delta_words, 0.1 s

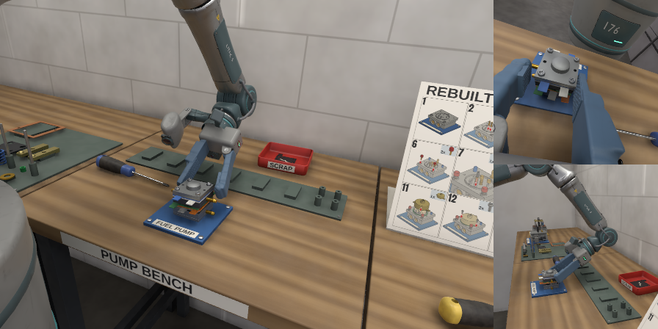R -98 320 564, -36 50 -79, -92 -2 40, 64. Base. Camera 372, 3 43 90, 100 -7 0

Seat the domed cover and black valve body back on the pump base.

R up 6 B500500500
